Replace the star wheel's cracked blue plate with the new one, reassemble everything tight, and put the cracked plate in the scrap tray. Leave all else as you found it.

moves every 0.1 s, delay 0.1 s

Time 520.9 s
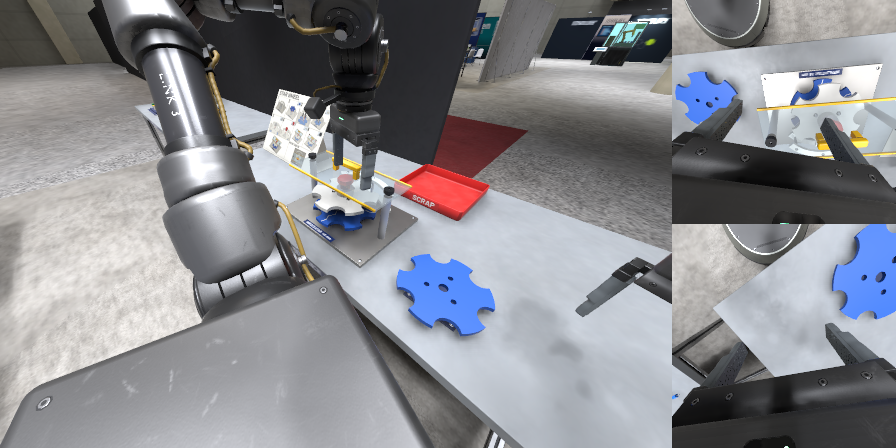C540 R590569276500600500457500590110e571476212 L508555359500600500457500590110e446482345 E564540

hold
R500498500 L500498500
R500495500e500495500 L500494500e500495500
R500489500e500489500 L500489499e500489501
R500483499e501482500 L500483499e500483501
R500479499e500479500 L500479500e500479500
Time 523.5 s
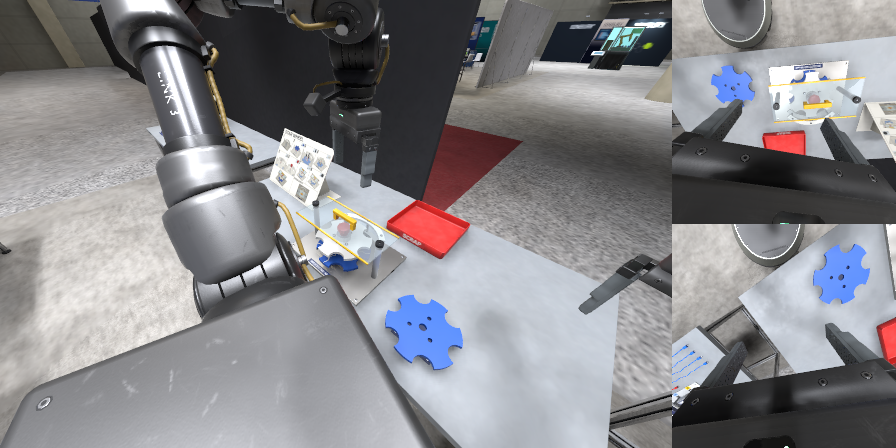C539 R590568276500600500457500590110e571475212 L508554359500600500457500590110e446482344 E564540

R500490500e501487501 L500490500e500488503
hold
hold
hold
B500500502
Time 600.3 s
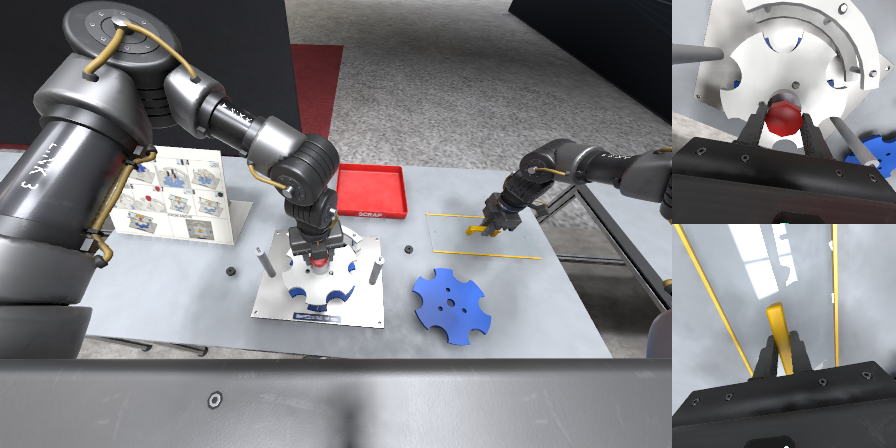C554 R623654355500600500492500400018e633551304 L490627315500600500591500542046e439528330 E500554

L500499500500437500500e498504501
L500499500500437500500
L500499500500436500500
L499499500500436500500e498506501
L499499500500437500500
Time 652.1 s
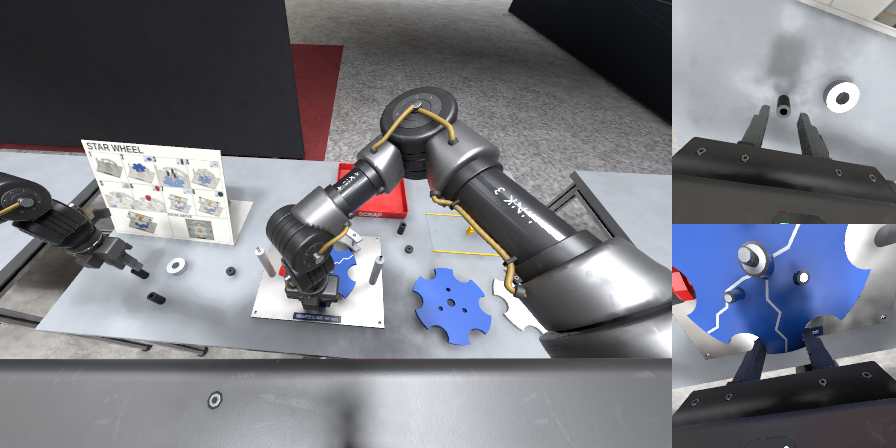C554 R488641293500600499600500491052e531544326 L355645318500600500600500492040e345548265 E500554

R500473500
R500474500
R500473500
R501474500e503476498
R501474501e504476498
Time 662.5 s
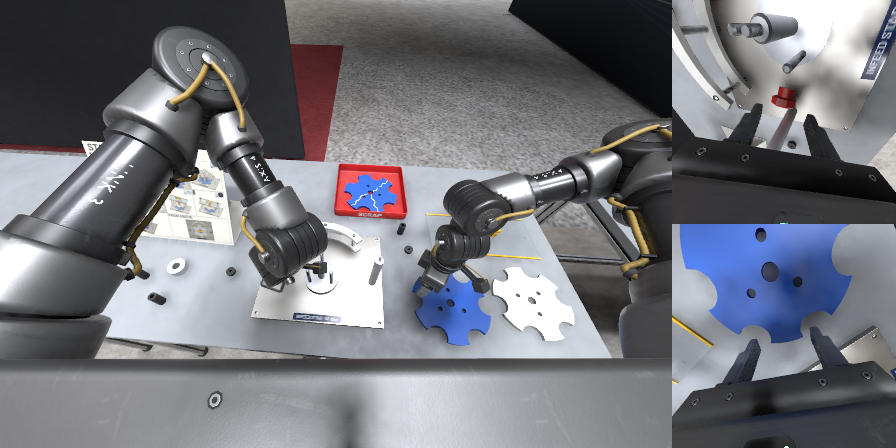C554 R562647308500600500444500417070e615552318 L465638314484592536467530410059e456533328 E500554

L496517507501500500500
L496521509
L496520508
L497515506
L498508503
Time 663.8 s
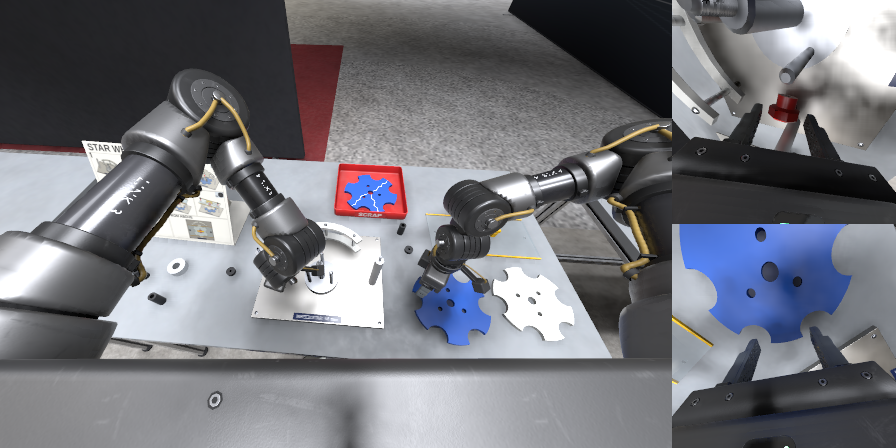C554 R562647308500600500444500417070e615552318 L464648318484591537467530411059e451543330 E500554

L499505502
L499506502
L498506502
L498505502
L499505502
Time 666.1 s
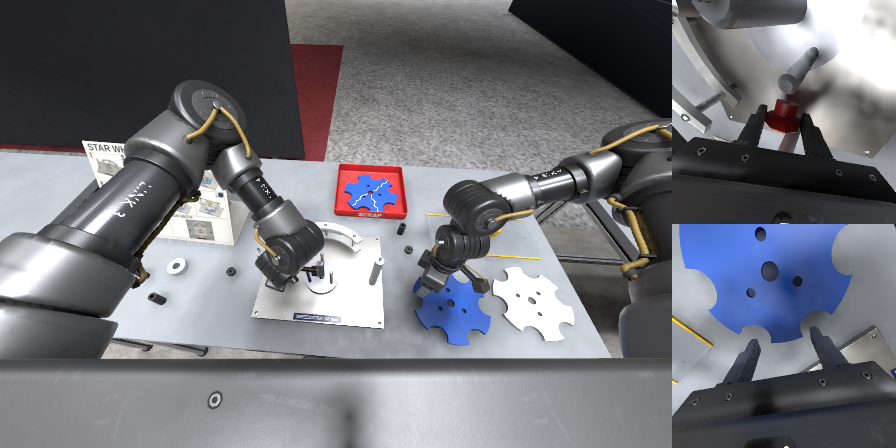C554 R562648308500600500444500417070e615553318 L463652319484591537467530411046e451546330 E500554

L503484492
L503481493
L503480492
L505478491
L505477488
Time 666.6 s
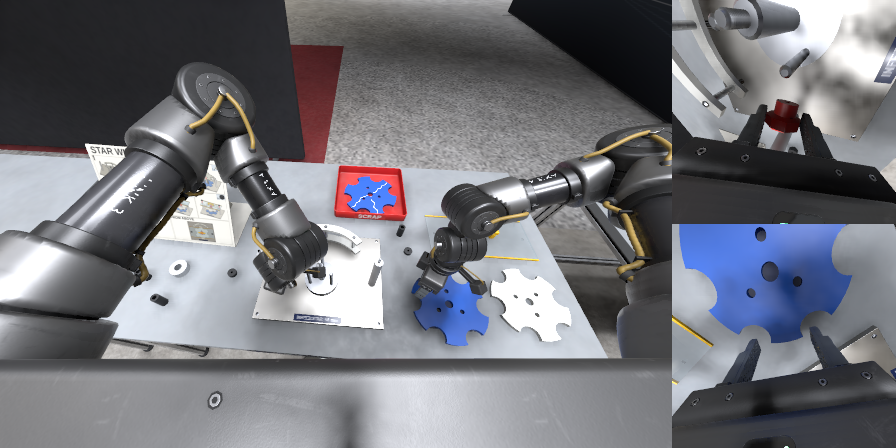C554 R562649308500600500444500417070e615554318 L465643315484592537467530411046e457538329 E500554

L505476487499500500500e515472490
L505474488e508470491
L504472490497497498500e492467493
L503470494494492495500e467464499
L501470500490486491500e441464500
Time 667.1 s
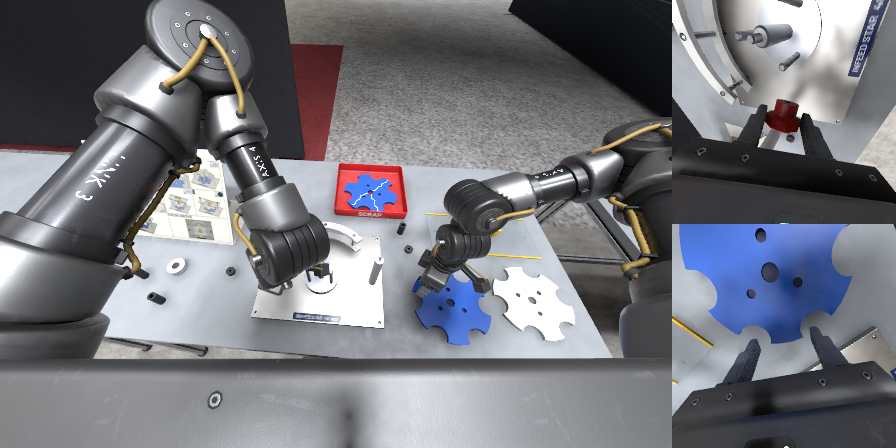C554 R561646308500600500444500417070e615551318 L467627310485593534470529409046e456519325 E500554

L501468508487479488500e420466498
L498468512486470486500e416471492
L494472511487458486500
L485477511489449488500
L470482513491446491500
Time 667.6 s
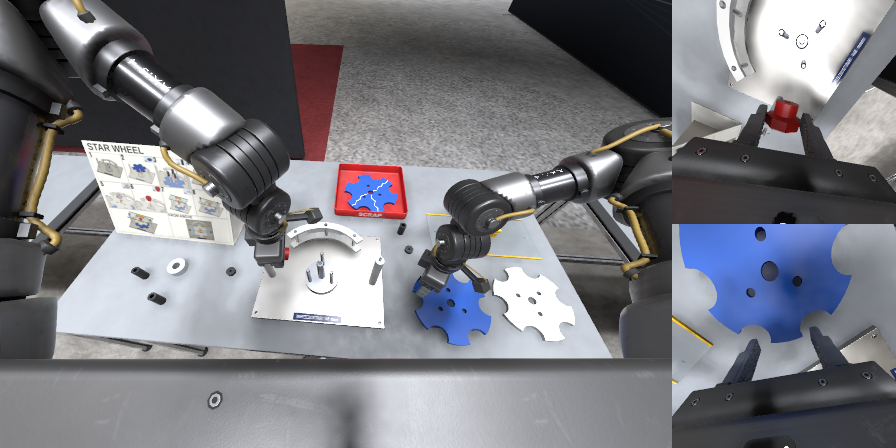C554 R562646308500600500444500417070e616552318 L466612313495600508526509404046e419507321 E500554

L456488515494446494500
L448493515498446497500e439501476
L446498512499447500500e449502475
L447503506499448501500e452506475
L449507500498448501500e454512475
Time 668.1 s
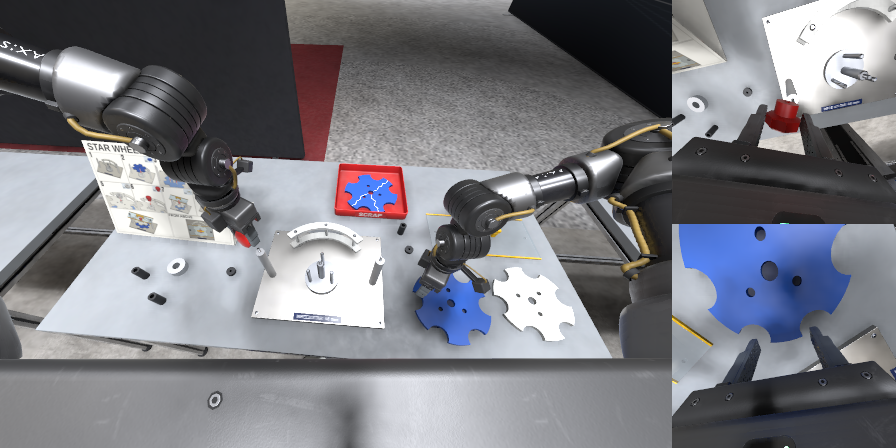C554 R562646308500600500444500417070e616552318 L443608320501600499594499465046e388509309 E500554

L450511494495447501500e455516474
L454514490491448499500e453528472
L460517487488448496500e452536469
L465519485486448492500
L470522483485448488500e449545450
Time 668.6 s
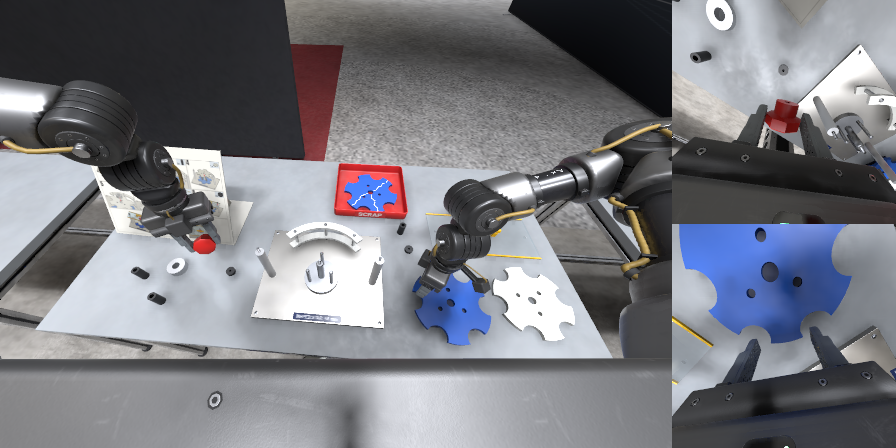C554 R562646308500600500444500417070e616552318 L420615316509599488583499555046e363524293 E500554

L473525483487448484500e450551437
L476527485490448481500e457549427
L480527489494447478500e465543417
L488526495498447477500e474538416
L494524500502453477500
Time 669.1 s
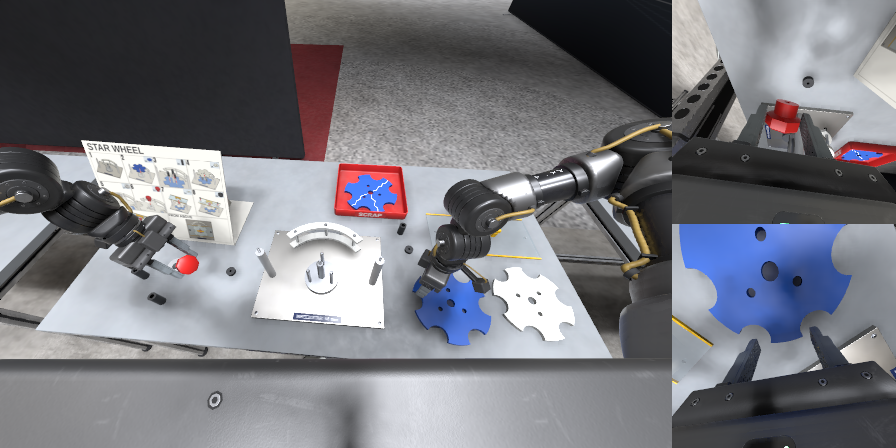C554 R562646308500600500444500417070e616552318 L408628309550586498504500600046e343547256 E500554

L500521503505466479500
L502520505507476481500
L503520506508480483500
L501519505507484486500
L501517503507492489500
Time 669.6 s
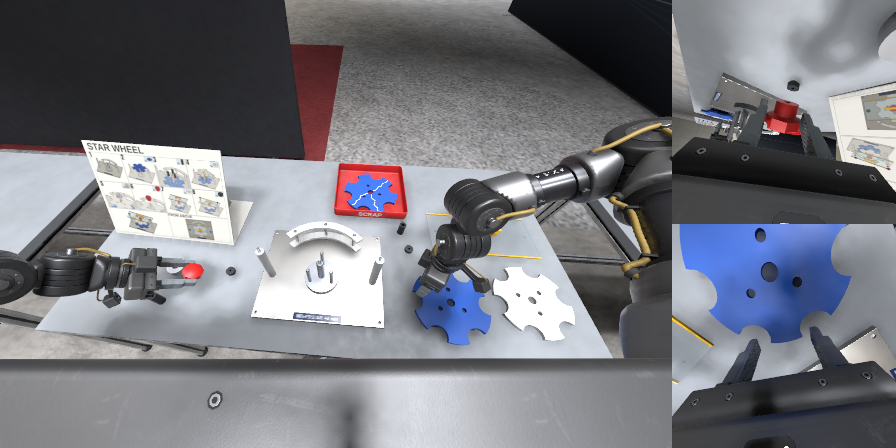C554 R562646308500600500444500417070e615551318 L407639311568564536453501588046e341553240 E500554

L502516501506498492500
L503515501
L502514501
L502513500
L501512499
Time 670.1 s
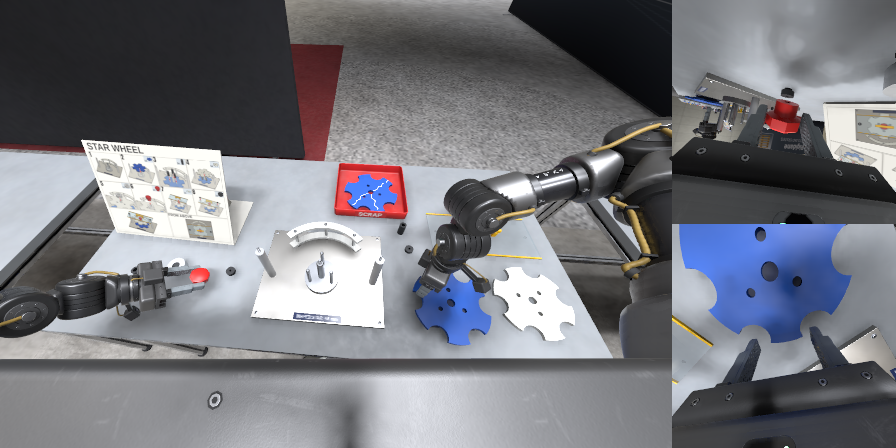C554 R562646308500600500444500417070e615551318 L407647311572555543449500586046e342555249 E500554

L500510500e502508503
L500508500e502511497
hold
hold
hold
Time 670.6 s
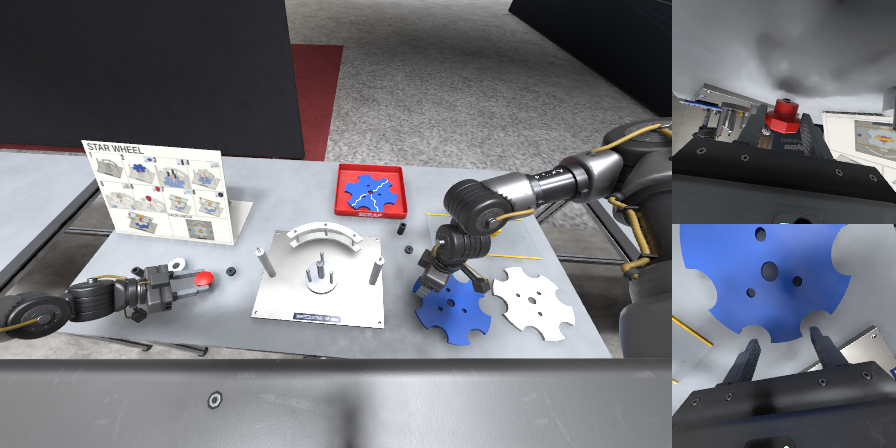C554 R562647308500600500444500417070e616552318 L407651311572555542449500586046e342559249 E500554

hold
hold
L500501500500500499500
hold
L500503500
L500504500
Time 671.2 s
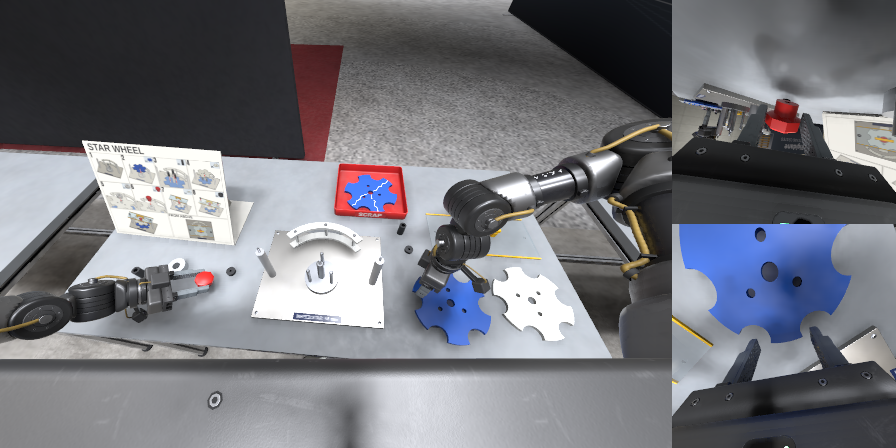C554 R562647308500600500444500417070e615552318 L407651311572554543449500586046e342559250 E500554

L501506500
L501506500
L500505500
L500505500
L500504499
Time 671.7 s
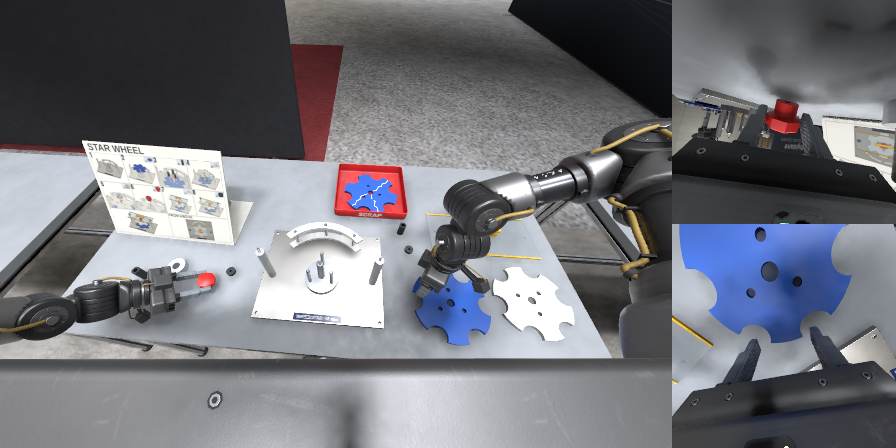C554 R562647308500600500444500417070e615552318 L407654311572554542449500586046e343561252 E500554

L500503499
L500500500
hold
hold
hold
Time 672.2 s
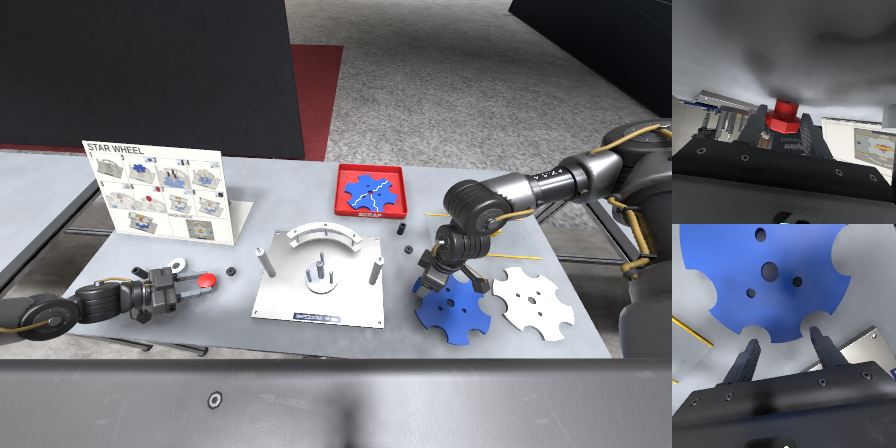C554 R562647308500600500444500417070e615552318 L407655311572554542449500586046e343561252 E500554

hold
hold
L500500500500500500524
hold
hold
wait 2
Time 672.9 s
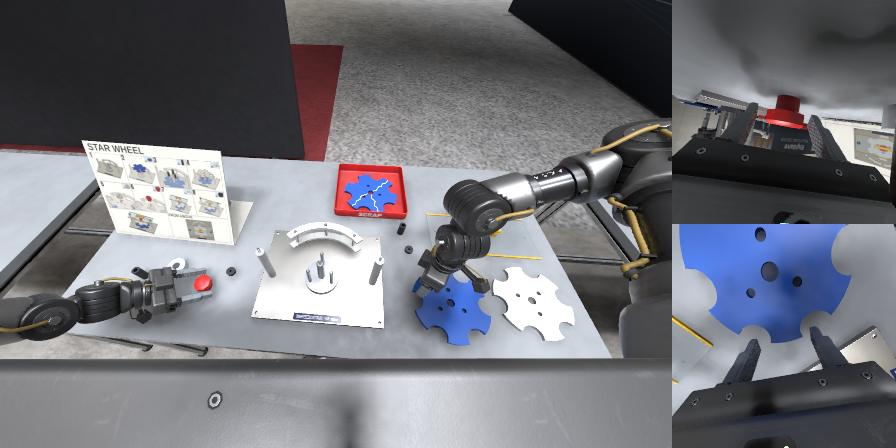C554 R562647308500600500444500417070e615552318 L407655311572554542449500586070e343561252 E500554

hold
L499499499
L497494498
L496489497501500501500
L496486497500500502500
L497486497499500502500
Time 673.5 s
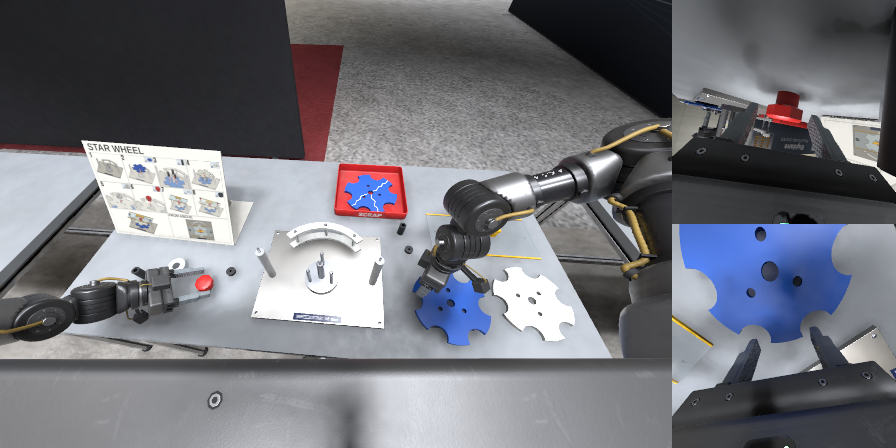C554 R562647308500600500444500417070e615552318 L406652310572555543449500586070e342558248 E500554

L496488498497500505500
L497490499494500509500
L498491499492500514500
L499493498490502517500
L499493497489507521500
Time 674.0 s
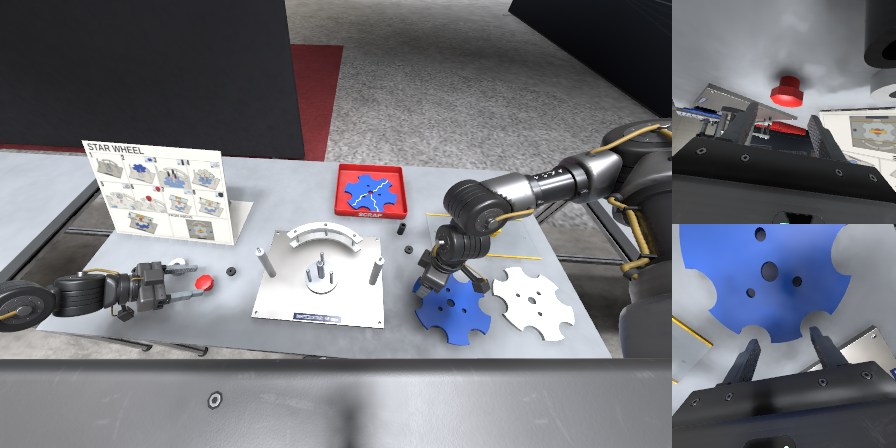C554 R562647308500600500444500417070e615552318 L405647309562569537449500586070e341553243 E500554

L499494498488512523500
L499494498489516525500
L499495498490520526500
L498495498492522526500
L498495500493522526500e518493563
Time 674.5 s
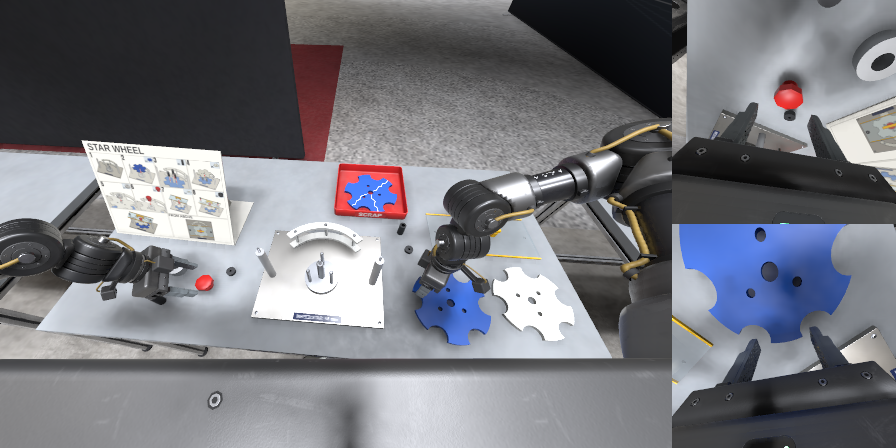C554 R562647308500600500444500417070e615552318 L404644308534593511473499596070e344553261 E500554

L499494501496521523500
L500494502498519520500
L502495502499515515500
L503496502499510510500
L502497502500505505500e510493518
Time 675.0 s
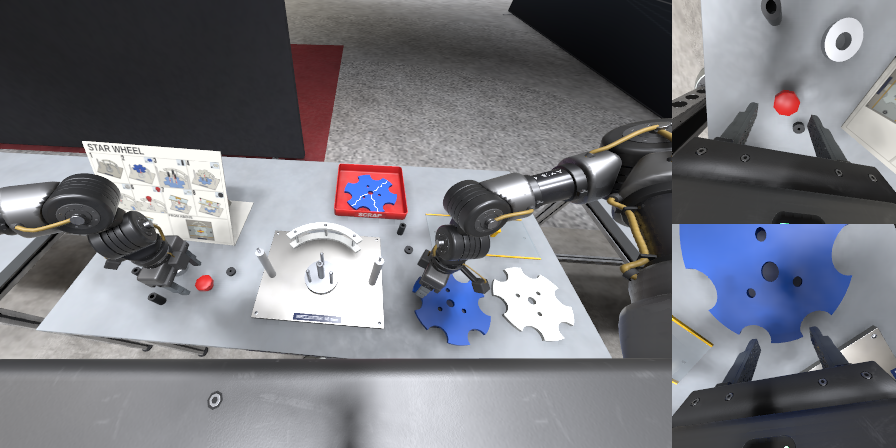C554 R562647308500600500444500417070e615552318 L404641309502600501504499600070e353550284 E500554

hold
hold
hold
hold
R500505500 L495500501499505500494
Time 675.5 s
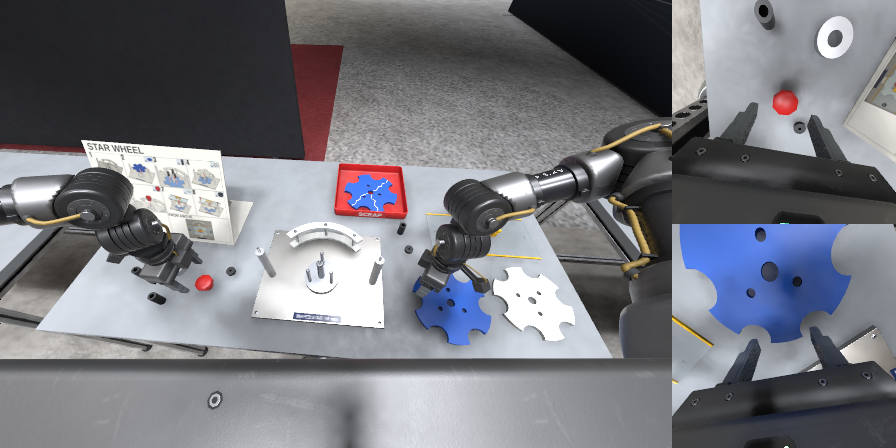C554 R562646308500600500444500417070e615552318 L404640309499600501507499600070e354548286 E500554

R499510500 L488500502499511500500
R499515500 L477500504500522500500
R499517500 L465500506500531500500
R499515500 L455500507500540500500
R499511499 L450501508500546500500
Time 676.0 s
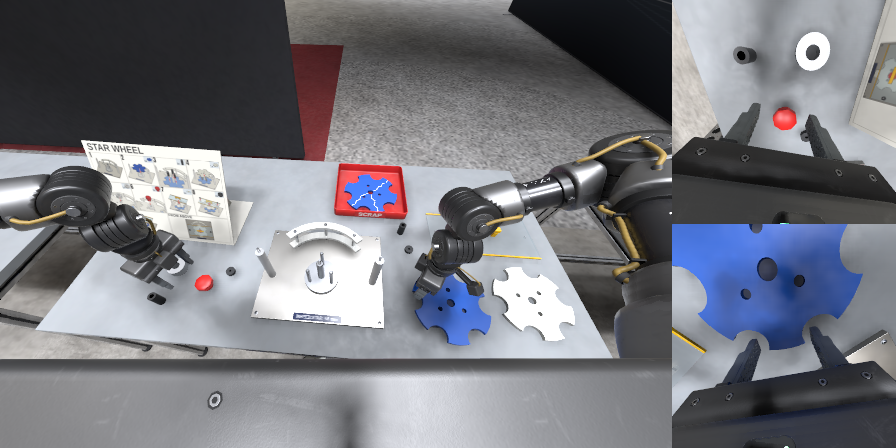C554 R561653308500600500444500417070e615558318 L391640312500600500548500588064e349548275 E500554

R500507500 L447502509500549500500
R500504500 L448502509500548500500
L450503508500547500500e494496482
L454504508500543500500
L461505507501536501500
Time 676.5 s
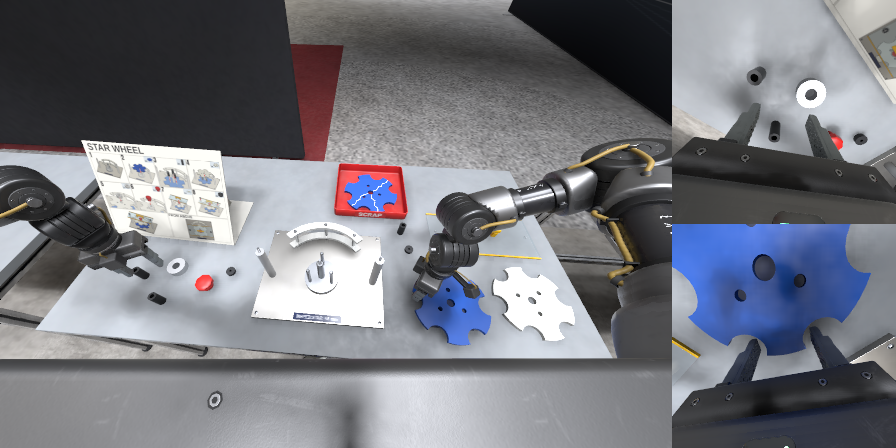C554 R561655308500600500444500417070e615560318 L365642316500600500597500525064e345548265 E500554

L470505504501527501500
L480505503500519501500
L488505502500512500500
L494505501500507500500
L497503500
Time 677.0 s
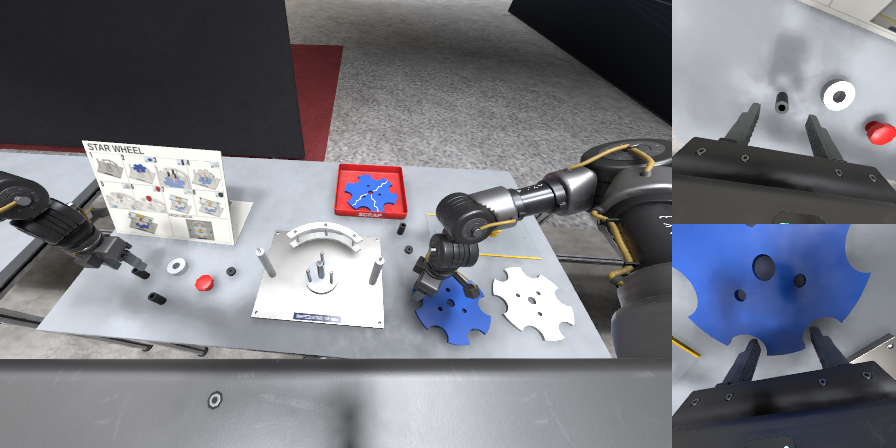C554 R561656308500600500444500417070e615559317 L355645317500600500600500493064e344549264 E500554

hold
L500500501
hold
hold
hold
R500500500500501500460 L500500499500500500476
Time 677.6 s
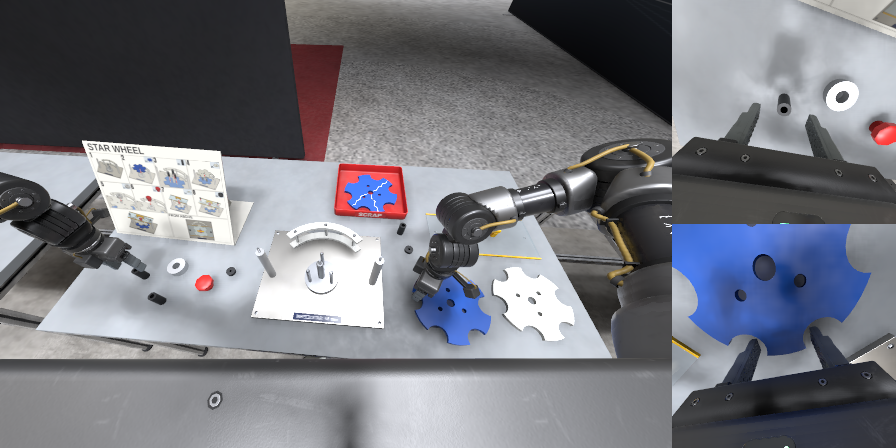C554 R561655308500600500444500417070e615559317 L355645318500600500600500493064e345549264 E500554

R500500500500501500460
R500500500500500500460
R500500500500500500460
R500500499500500500490
R500500499500500500490
R500499500500500500490 L500501500
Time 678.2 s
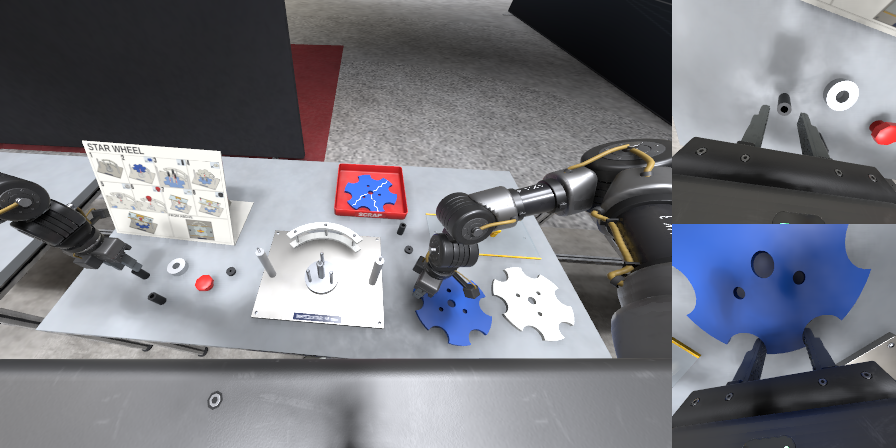C554 R561655308500600500444500417052e615560317 L354645317500600500600500493040e344549264 E500554

R501494500 L500505500
R501487500 L500510501
R500475499500499499500 L500517501500501500500
R497464500499498499500 L500520501
R493454500499494499500e490457507 L500519500
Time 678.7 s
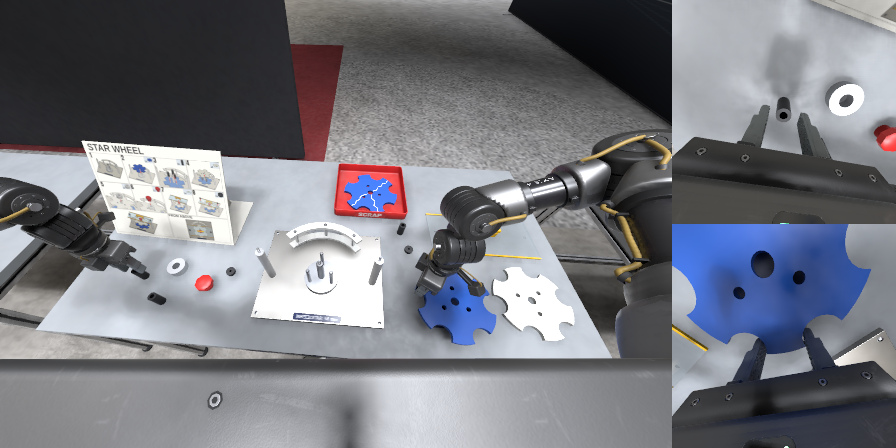C554 R561646308500600501444500417052e615552318 L354651318500600500600500492040e345551266 E500554

R488448499500490500500e482441508 L500514500
R482448499500485499500e475441509 L499508500
R474451498499479499500e470449508 L499504499
R465457497499471499500e462457509 L500501499
R458463496499465500500
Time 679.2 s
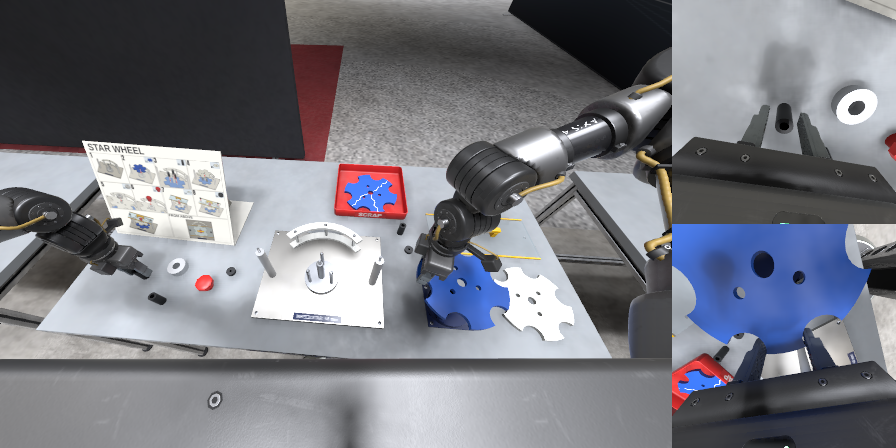C554 R550622307500600500473500404052e602526322 L354655318500600500600500492040e346552268 E500554

R453469493500461500500 L500500500
R449476491500458500500
R446483489500456500500 L500500500
R444488489500455500500e437489505
R443493489500454500500e436492502
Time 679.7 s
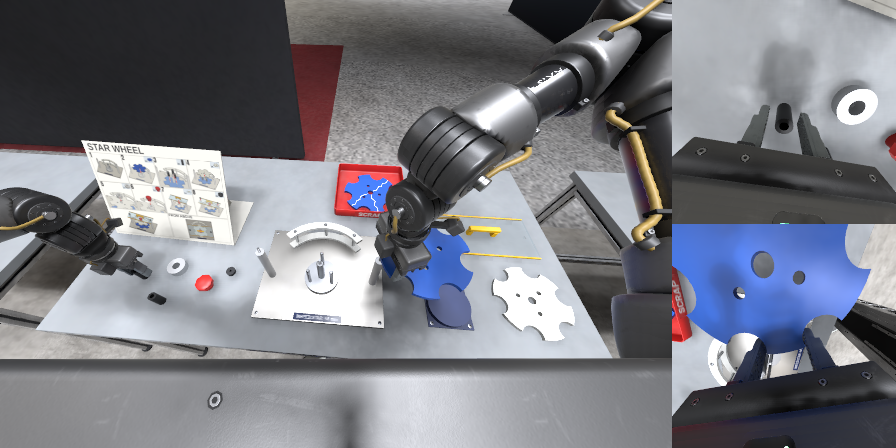C554 R524610302500600500547500412052e574516326 L354655318500600500600500492040e346552268 E500554

R444496488500455500500
R444499486500455500500
R445502485501456500500
R451512486501460500500
R458522488501466500500
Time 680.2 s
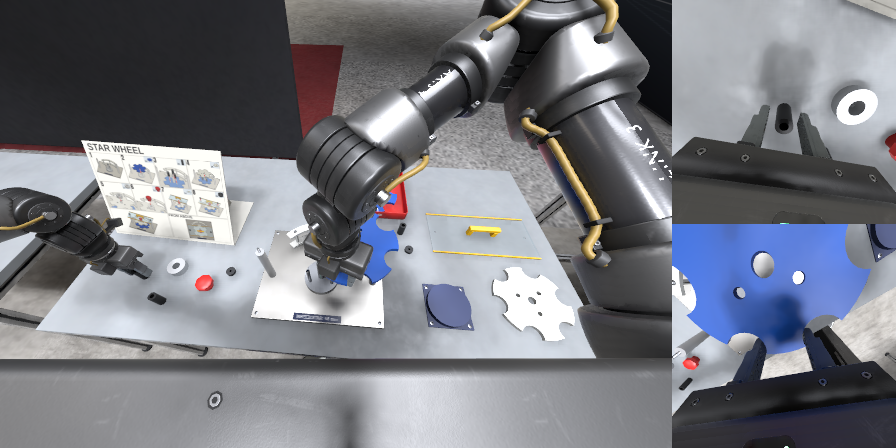C554 R496612296500600499596500471052e544517325 L355655318500600500600500492040e346552268 E500554

R473528492501478500500e464520496
R486529497501488500500e477520498
R497524499e489517501
R500517500e494514501
R501509501e498506501
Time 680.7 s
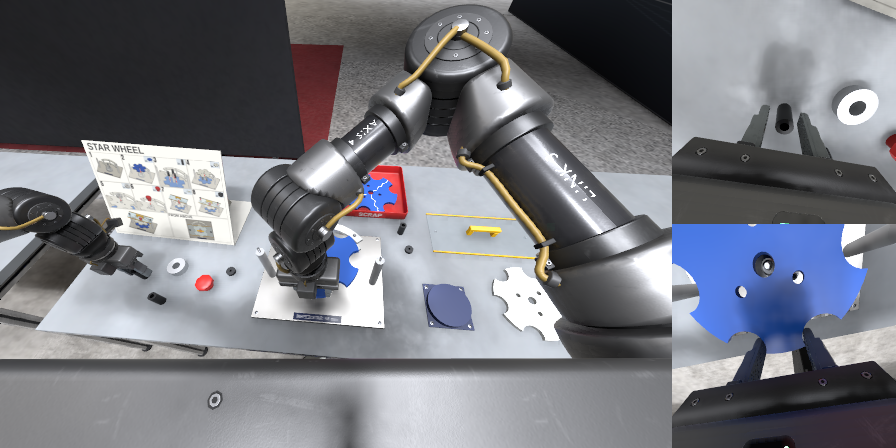C554 R488624293500600499600500493052e533527324 L355655318500600500600500492040e346552268 E500554

R500506500
hold
hold
hold
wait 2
R501500501
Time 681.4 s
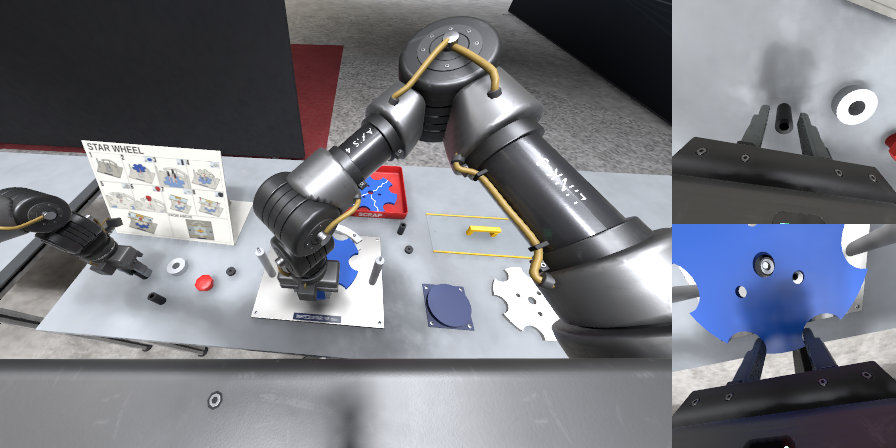C554 R488626293500600499600500492052e532528324 L355655318500600500600500492040e346552268 E500554

R501501501
R501503501501500501500
R501504501
R501505500501500500500
R500505500
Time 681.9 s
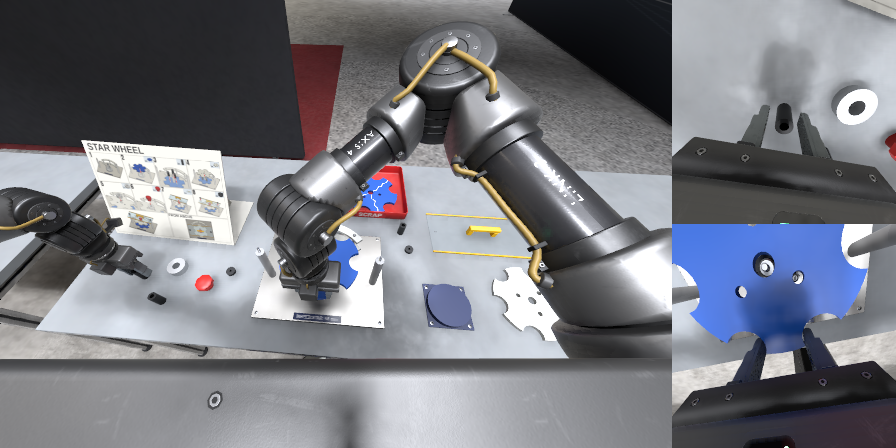C554 R488628294500600500600500492052e533530324 L355655318500600500600500492040e346552268 E500554

R500505500
R500505500
R500505500
R501505500
R501505500
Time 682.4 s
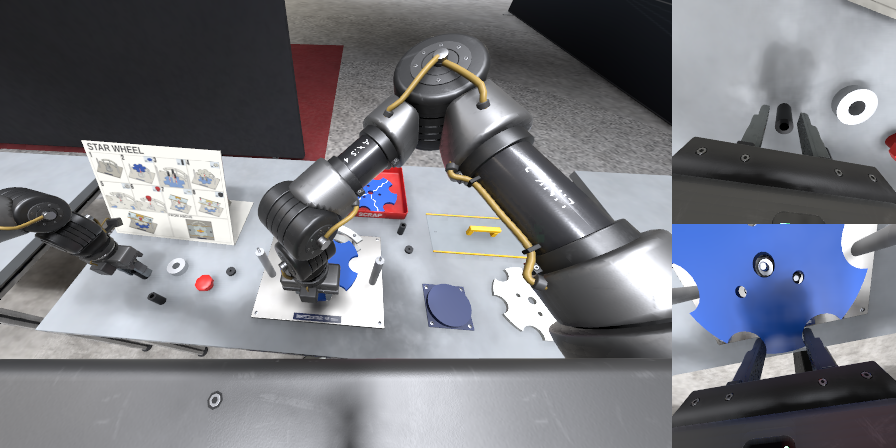C554 R488631294500600500600500492052e532532325 L355655318500600500600500492040e346552268 E500554

R500505500
R500505499
R500506500
R500505500
R501505500
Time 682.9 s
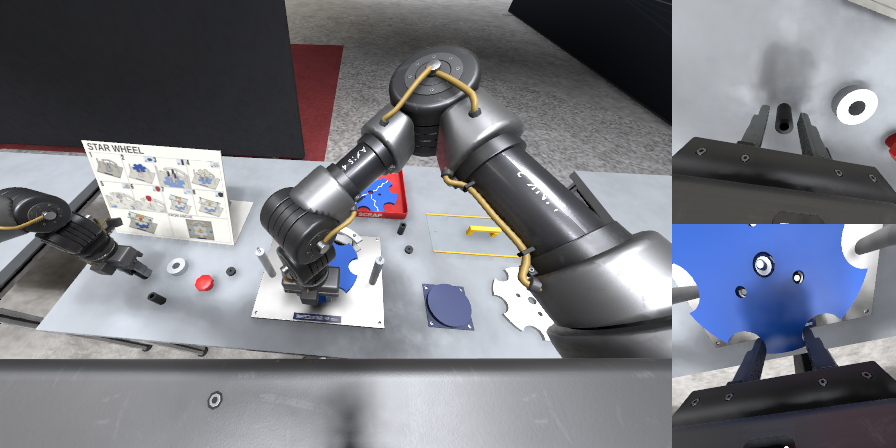C554 R488634294500600500600500492052e531535325 L355655318500600500600500492040e346552268 E500554

R501505500
R500505500
R500505500
R500505500501500500500
R501505500
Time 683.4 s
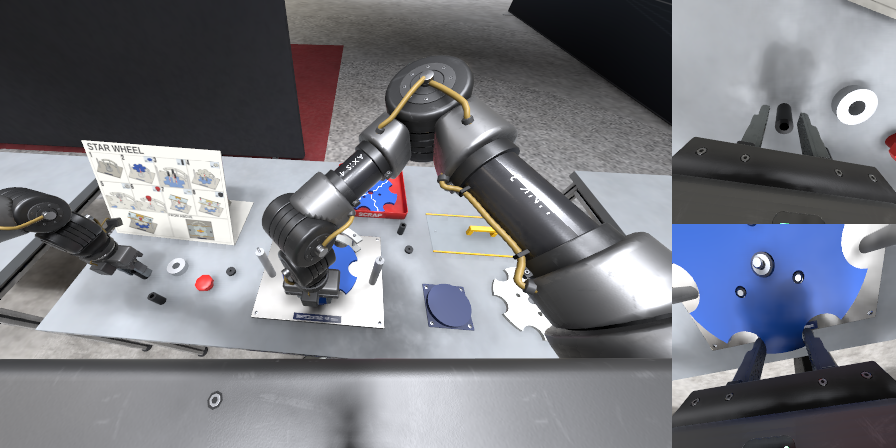C554 R488637293500600500600500492052e531538325 L355655318500600500600500492040e346552268 E500554

R501505500
R500505500
R500505500
R500505500
R500505500
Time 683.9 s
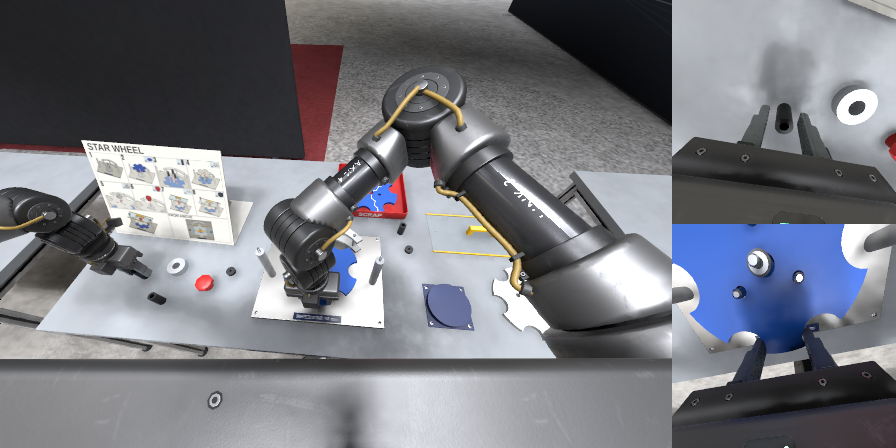C554 R488640293500600500600500492052e530540325 L355655318500600500600500492040e346552268 E500554

R500505500
R501505500
R501505500
R500505500
R500505500
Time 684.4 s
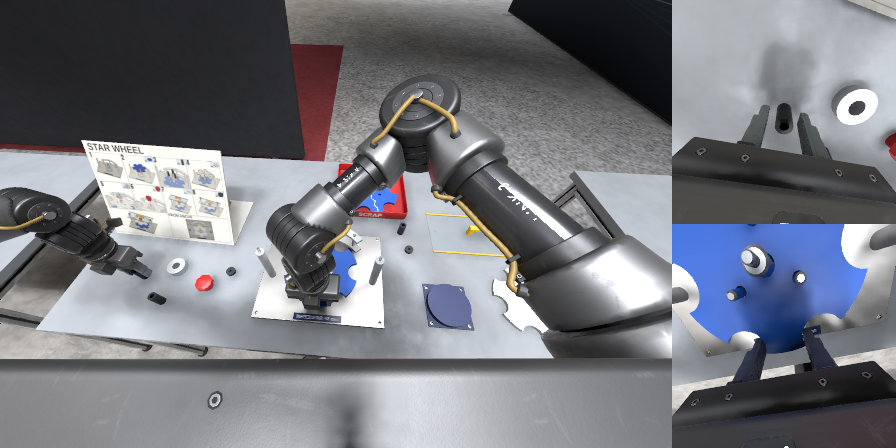C554 R488643293500600500600500492052e530543325 L355655318500600500600500492040e346552268 E500554

R500505500
R500505501e503512502
R500505500e503515503
R501505500e503514501
R501505500e500506500
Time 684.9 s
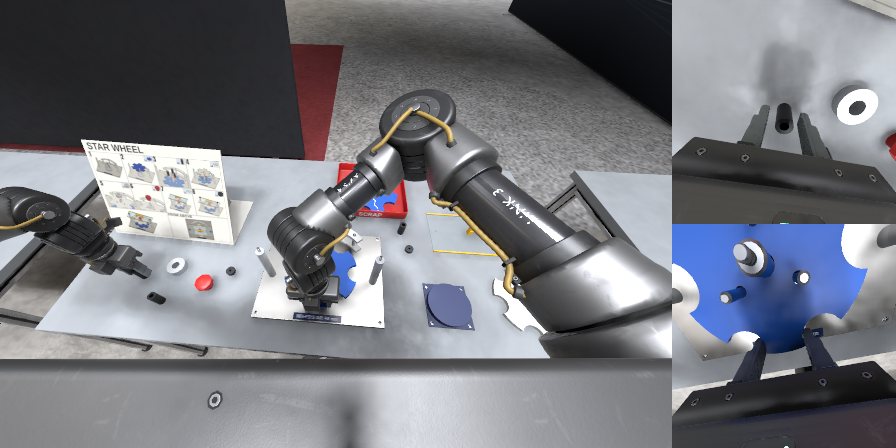C554 R488646293500600500600500492052e531548326 L355655318500600500600500492040e346552267 E500554

R501506500
R500506500
R500505500
R500505500
R500505500
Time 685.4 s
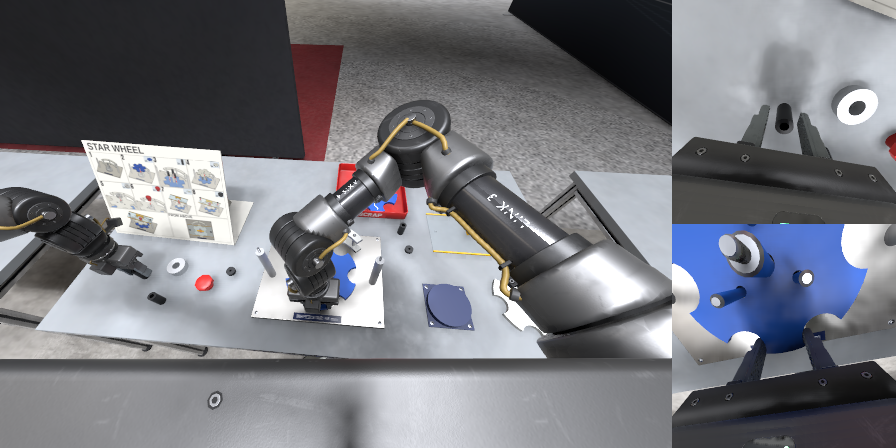C554 R488649293500600500600500492052e531551325 L355655318500600500600500492040e346552268 E500554

R500505500
R501503500
R501501500
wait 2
R500501500499500500519 L500500500500500500460
hold
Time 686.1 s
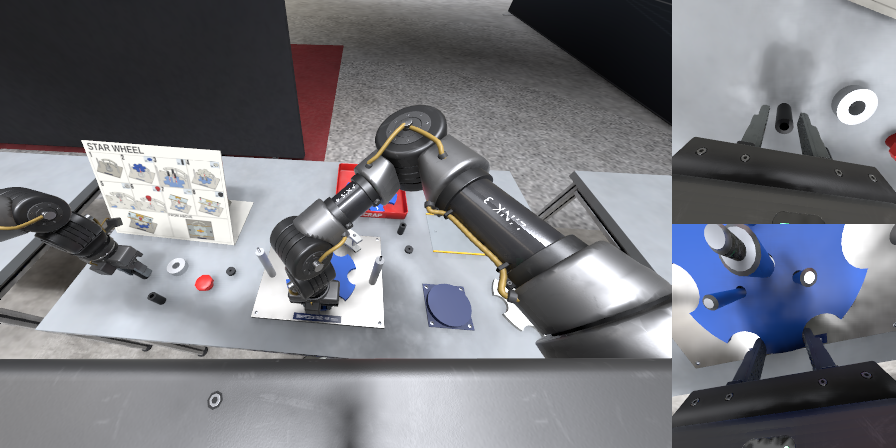C554 R488651294500600501600500493052e531552325 L355655318500600500600500492040e346552268 E500554

hold
hold
hold
hold
R501497500 L501496500
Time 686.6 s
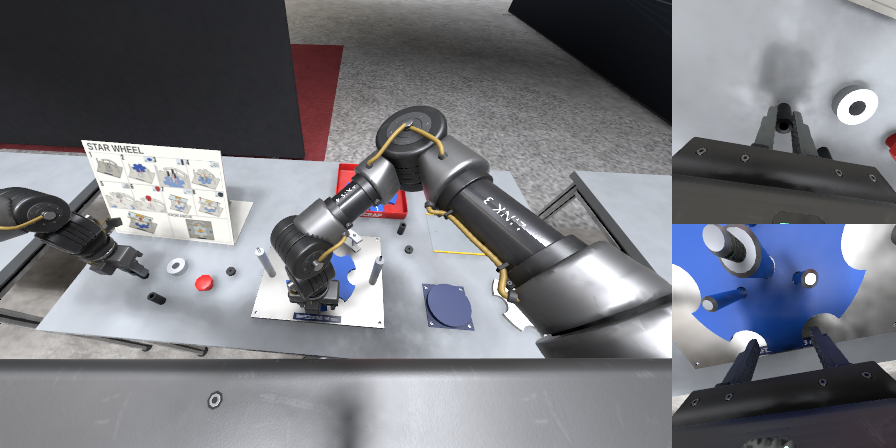C554 R488651294500600500600500493071e531553325 L354655318500600500600500492021e346552268 E500554

R501491500 L501491500
R501480500 L501480500
R501468501 L503468499
R504457503500499500500 L508457500
R509451507500498500500 L516451500
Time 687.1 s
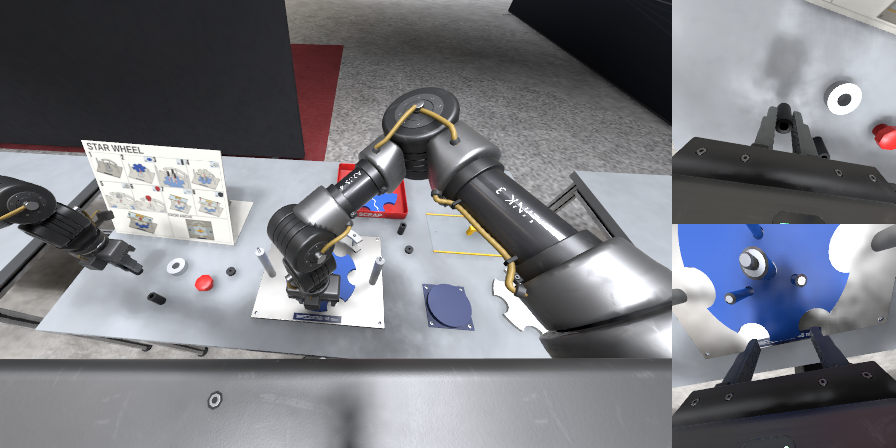C554 R489639294500600500600500493071e533543326 L356643318500600500600500492021e345549264 E500554

R516450514499497500500 L525450502e500484499
R522454521499496500500 L534455502e502481506
R528461527500495500500 L541461502e505477513
R533469531500494500500 L546467502e509473520
R537477534500494499500 L549472502e511471523
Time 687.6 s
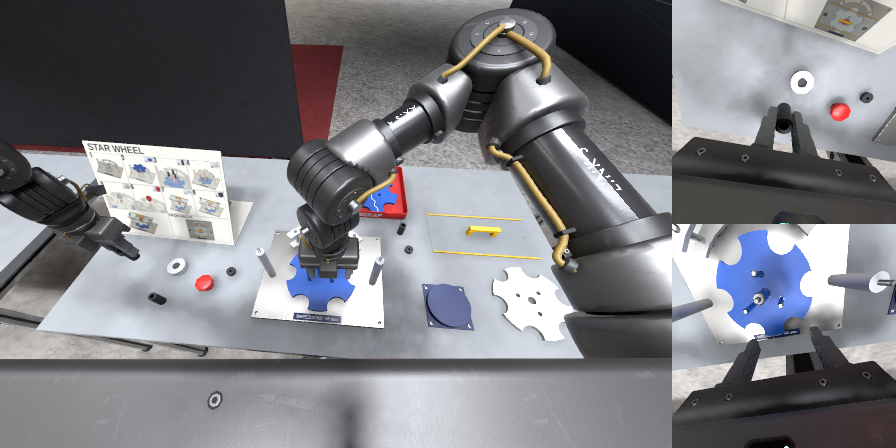C554 R501617305499600500600501501071e552525328 L373622319500600500600500492021e346539267 E500554

R539484536500493499500 L552477502e515472528
R540490538500493500500 L555481502e519472532
R541495540500493500500 L556484502e522474535
R542499539500493500500 L556487503e525478537
R541502539500492500500 L557490503500500500500e529481540
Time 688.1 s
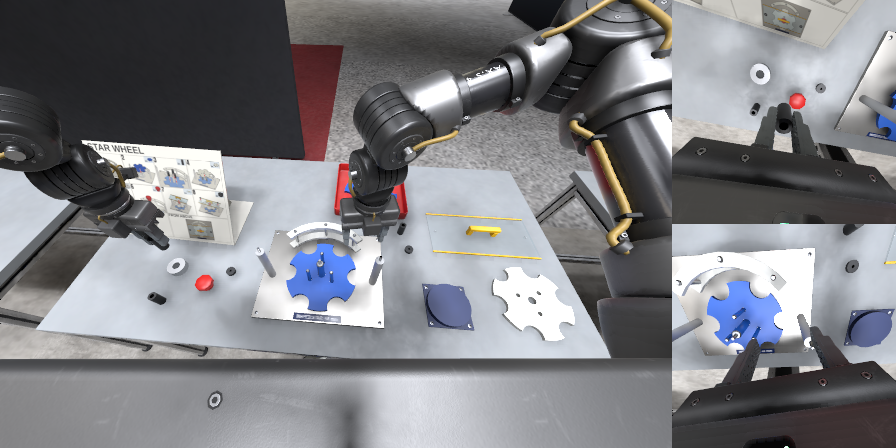C554 R521612325500600500599500513071e577521328 L400612320499600500600501492021e356526283 E500554

R540505538500492500500 L557493502e534483541
R541508538500493499500 L557494501e537485540
R540511538501493500500 L557495502e540485539
R539516537501493500500 L558497503
R537522535501493500500 L558498502
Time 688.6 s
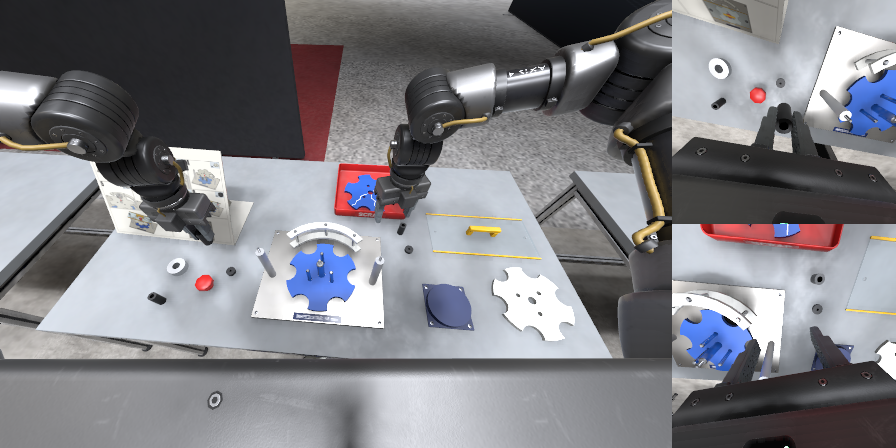C554 R541617344499600500597501526071e594525325 L429609321499600500600501492021e376518304 E500554

R535529533500493500500 L558499502
R529535528501494500500e506521502 L556499503
R523541522501496500500e503523503 L556500503
R515541515501497500500e500525504 L556500502
R509536508 L556501501
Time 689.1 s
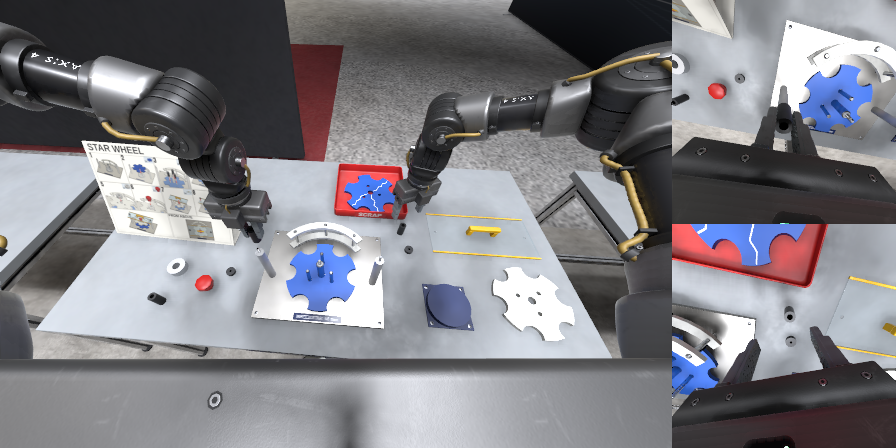C554 R555635357500600499594501535071e598536325 L458609322499600500600501492021e403515320 E500554

R503527504 L556503502e555501517
R501520501 L556508502e556504514
R500512500 L552516502e554510512
R500507500 L544524502
L533529501
